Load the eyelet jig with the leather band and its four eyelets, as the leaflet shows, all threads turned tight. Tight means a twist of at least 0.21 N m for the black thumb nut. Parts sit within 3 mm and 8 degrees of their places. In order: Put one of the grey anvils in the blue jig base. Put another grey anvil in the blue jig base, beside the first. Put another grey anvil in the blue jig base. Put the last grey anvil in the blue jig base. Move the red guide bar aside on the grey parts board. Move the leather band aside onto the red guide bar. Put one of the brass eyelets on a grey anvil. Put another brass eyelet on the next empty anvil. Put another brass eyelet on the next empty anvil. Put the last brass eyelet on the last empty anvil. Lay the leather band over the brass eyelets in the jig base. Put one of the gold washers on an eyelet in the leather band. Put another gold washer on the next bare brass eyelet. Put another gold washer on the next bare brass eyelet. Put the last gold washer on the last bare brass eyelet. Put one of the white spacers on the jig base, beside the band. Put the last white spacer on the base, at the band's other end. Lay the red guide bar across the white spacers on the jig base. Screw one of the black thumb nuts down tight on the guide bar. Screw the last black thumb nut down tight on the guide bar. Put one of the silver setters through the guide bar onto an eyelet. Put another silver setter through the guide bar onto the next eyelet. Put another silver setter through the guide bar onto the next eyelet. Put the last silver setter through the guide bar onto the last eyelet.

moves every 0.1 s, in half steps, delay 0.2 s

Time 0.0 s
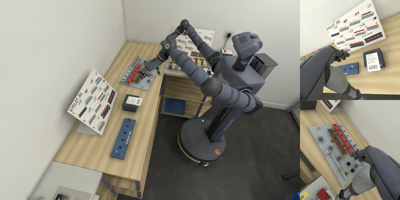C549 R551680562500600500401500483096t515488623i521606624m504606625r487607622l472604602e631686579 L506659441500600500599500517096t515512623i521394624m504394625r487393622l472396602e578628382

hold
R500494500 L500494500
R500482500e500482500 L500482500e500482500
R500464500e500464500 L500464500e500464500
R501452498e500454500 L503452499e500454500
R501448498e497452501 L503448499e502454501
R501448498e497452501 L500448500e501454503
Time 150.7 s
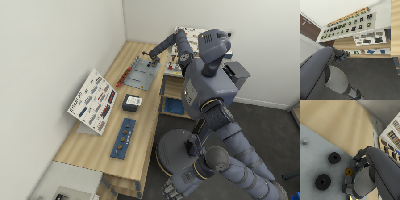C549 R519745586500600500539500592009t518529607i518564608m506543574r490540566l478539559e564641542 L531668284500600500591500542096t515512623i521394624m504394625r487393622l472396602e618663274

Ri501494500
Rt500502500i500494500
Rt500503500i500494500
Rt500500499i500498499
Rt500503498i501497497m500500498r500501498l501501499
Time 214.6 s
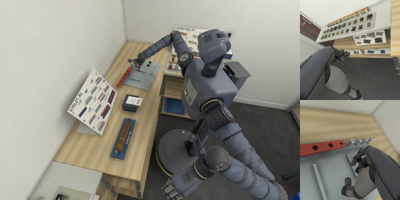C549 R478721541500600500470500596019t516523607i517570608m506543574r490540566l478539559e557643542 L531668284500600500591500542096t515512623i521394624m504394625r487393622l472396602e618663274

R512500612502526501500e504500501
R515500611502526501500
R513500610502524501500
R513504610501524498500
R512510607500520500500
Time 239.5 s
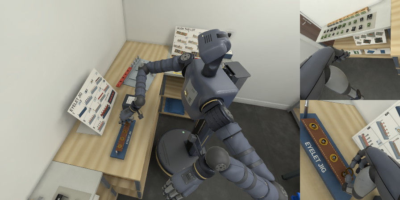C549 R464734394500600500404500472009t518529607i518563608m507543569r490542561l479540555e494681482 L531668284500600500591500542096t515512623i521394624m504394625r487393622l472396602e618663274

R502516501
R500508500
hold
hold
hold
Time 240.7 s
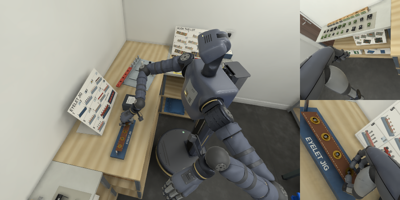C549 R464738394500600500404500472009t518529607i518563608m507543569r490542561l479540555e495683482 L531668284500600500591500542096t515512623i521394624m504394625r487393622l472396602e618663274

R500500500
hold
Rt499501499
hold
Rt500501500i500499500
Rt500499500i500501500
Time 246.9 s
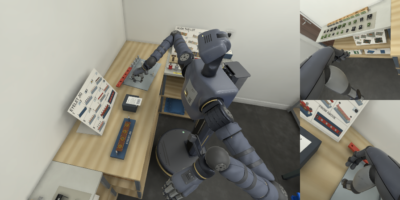C549 R485713493500600500402500522032t515523624i523570625m506570626r490540566l479539560e565640542 L531668284500600500591500542096t515512623i521394624m504394625r487393622l472396602e618663274

R555502597500520500500
R557502594501518498500e588456477
R558504592501518498500
R560508591500518500500
R561514585500516500500
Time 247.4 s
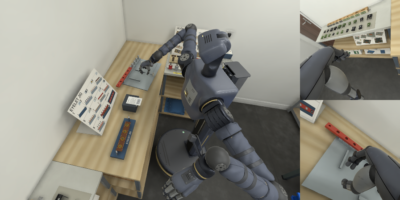C549 R498713516500600500407500537032t515523624i523570625m506570626r490540566l479539560e589627537 L531668284500600500591500542096t515512623i521394624m504394625r487393622l472396602e618663274

R560522576500514500500
R550532562500510500500
R536538546
R522540529501502498500
R512538515
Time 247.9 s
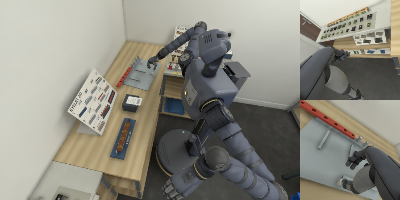C549 R514720537500600500412500548032t515523624i523570625m506570626r490540566l479539560e599623531 L531668284500600500591500542096t515512623i521394624m504394625r487393622l472396602e618663274

R504524505
hold
hold
hold
R500516500
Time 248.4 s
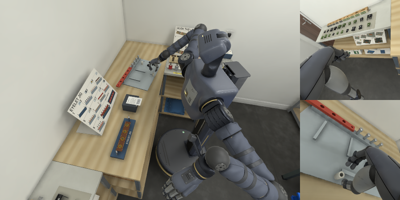C549 R515725539500600500413500549032t515523624i523570625m506570626r490540566l479539560e599627533 L531668284500600500591500542096t515512623i521394624m504394625r487393622l472396602e618663274

R500534500
R497542501
R497540501
R500534500
R501524498
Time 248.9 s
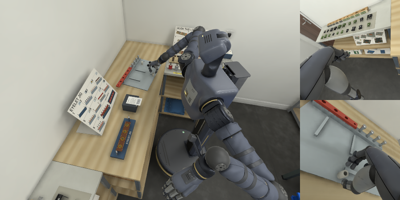C549 R515733539500600500413500549032t515523624i523570625m506570626r490540566l479539560e598634535 L531668284500600500591500542096t515512623i521394624m504394625r487393622l472396602e618663274

R500512500
hold
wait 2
Rt500505500i500495500m500494500
hold
Ri500495500m500494500
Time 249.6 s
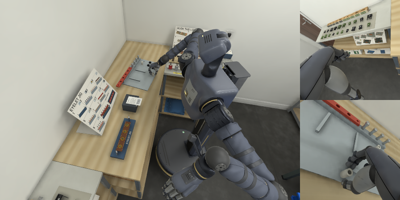C549 R515737539500600500413500549032t515523624i523570625m506570626r490540566l479539560e597636535 L531668284500600500591500542096t515512623i521394624m504394625r487393622l472396602e618663274

Rt500504500i500495500m500494500
Rt500504500i500495500m500494500
Rt500504500i500494500m500494500
Rt500504500i500494500m500494499
Rt500499500i500494500m500499499
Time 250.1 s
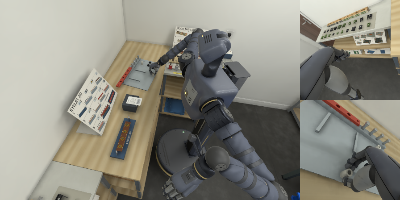C549 R515736539500600500413500549016t515530624i524562626m506560626r490540566l479539560e597636535 L531668284500600500591500542096t515512623i521394624m504394625r487393622l472396602e618663274

Rt500502500i500499500m500498499
Rt501509497i499497498m500496498r500500499l500500499
Rt502517495i499495497m500493497r500500497l500500497
Rt501514496i499495498l501500497
Ri499494498r500500497
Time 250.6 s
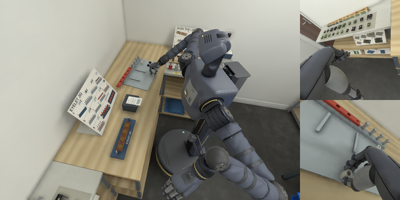C549 R515736539500600500413500549013t515531624i524558625m506559626r490540565l479539559e597636535 L531668284500600500591500542096t515512623i521394624m504394625r487393622l472396602e618663274

Rr500500497l501501498
Rl500500498
Rr500500497l500500498
Rr500500497l500500498
R500498500
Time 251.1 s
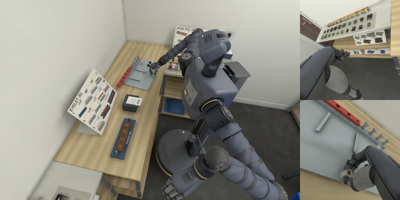C549 R515736539500600500413500549012t515531624i524558625m506558625r490540560l479540555e597636535 L531668284500600500591500542096t515512623i521394624m504394625r487393622l472396602e618663274

R500492500r500501497l500501498
R500482500
R501468498
R496452495r500501499l500501499
R492438490
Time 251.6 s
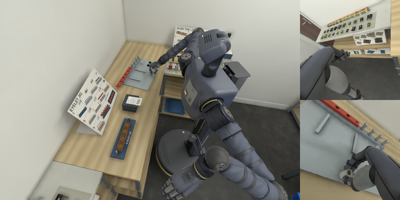C549 R515733539500600500413500549012t515531624i524558625m506558625r490541557l478541552e598633535 L531668284500600500591500542096t515512623i521394624m504394625r487393622l472396602e618663274

R481432478500498500500
R467430459500496500500r499501499e497466493
R454438440500494500500e483486503
R444452426500492500500
R437468414500492500500t501513496r500501500
